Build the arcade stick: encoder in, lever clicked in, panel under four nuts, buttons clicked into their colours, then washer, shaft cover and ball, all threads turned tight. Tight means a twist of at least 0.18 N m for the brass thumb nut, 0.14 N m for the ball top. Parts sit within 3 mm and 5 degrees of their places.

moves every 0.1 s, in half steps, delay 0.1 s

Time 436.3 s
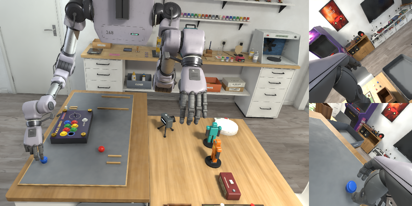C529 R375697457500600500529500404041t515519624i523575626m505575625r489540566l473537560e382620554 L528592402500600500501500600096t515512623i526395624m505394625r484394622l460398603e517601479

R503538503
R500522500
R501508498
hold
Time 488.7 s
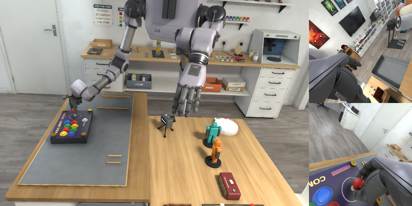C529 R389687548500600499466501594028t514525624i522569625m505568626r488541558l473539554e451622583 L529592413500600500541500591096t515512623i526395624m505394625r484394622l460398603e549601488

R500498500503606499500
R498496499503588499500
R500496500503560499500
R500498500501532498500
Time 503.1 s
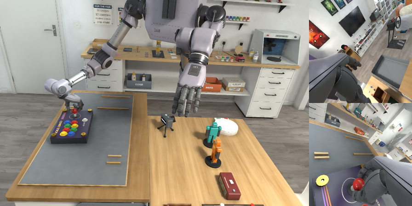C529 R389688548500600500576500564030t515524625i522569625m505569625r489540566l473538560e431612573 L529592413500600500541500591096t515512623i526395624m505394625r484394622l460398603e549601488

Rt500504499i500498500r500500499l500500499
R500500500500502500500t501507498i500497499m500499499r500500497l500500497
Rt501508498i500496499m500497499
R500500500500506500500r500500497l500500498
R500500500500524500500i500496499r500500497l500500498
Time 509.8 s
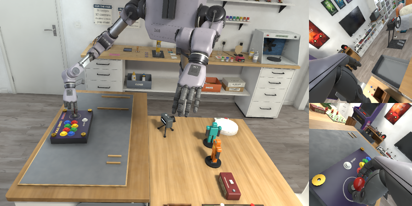C529 R389688548498600501538501407037t515521624i523573625m505573625r489540566l473538559e424600622 L529592413500600500541500591096t515512623i526395624m505394625r484394622l460398603e549601488

R501498498501390496500
R501498498503390497500
R501498498503390499500
R501498498503390499500
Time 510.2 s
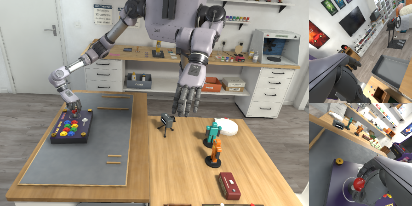C529 R388688548499600499594501465037t515521624i523573625m505573625r489540566l473538559e422606598 L529592413500600500541500591096t515512623i526395624m505394625r484394622l460398603e549601488

R501498498503390499500
R501498496503390499500
R503498499504402501500
R503498497504444501500
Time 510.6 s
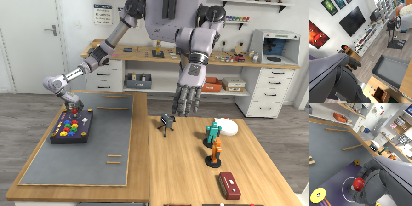C529 R388688548500600498590501544037t515521624i523573625m505573625r489540566l473538559e428610577 L529591413500600500541500591096t515512623i526395624m505394625r484394622l460398603e549601488

hold
R498500499502498501500
hold
hold
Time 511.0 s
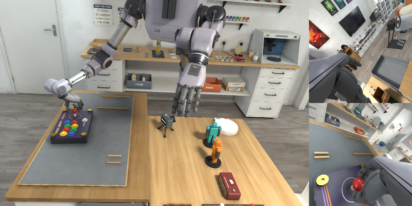C529 R388687548500600500576500565037t515521624i523573625m505573625r489540566l473538559e431612573 L529592413500600500541500591096t515512623i526395624m505394625r484394622l460398603e549601488

R499500502t500502500i500497500m500498500
Rt500504500i499495500m500495500
R500500500500502500500t500504500i499495500
R500500500t500504500m500496500
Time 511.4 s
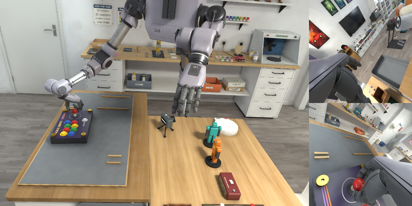C529 R389688548500600500576500564031t515523624i522569626m505569625r489540566l473538559e431612573 L529592413500600500541500591096t515512623i526395624m505394625r484394622l460398603e549601488

Rt500502500m500499500
R500500500500502500500t501505499i500496499m500498499r500500497l500500498
hold
R500500500500504500500t501507499i500495499m500496499r500500497l500500497
R500500500500522500500r500500497
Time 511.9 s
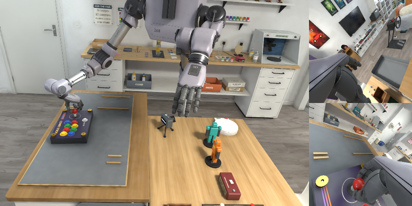C529 R389688548500600500577500563029t515524624i522569626m505568625r489540564l473538558e431612574 L529592413500600500541500591096t515512623i526395624m505394625r484394622l460398603e549601488

R500500500500544500500r500500497l500500498
R500500500500572500500m500497499r500500497l500500498
R500500500498592499500
R499500502498600499500r500501498l500501498
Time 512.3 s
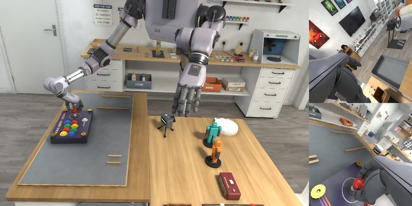C529 R389688548499600500596501527029t515525624i522569626m505568625r489540560l473538555e425609582 L529591413500600500541500591096t515512623i526395624m505394625r484394622l460398603e549601488

R499500502498602499500
R500500500498604499500
R500500500498604499500
R499500502498606499500
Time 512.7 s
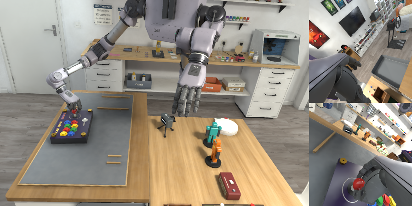C529 R389688548499600501588501453029t515525624i522569626m505568625r488541558l473539553e422605604 L529591413500600500541500591096t515512623i526395624m505394625r484394622l460398603e549601488

R499500502498602499500
R499500502497604501500
R499502502497602501500
R499502502497594501500
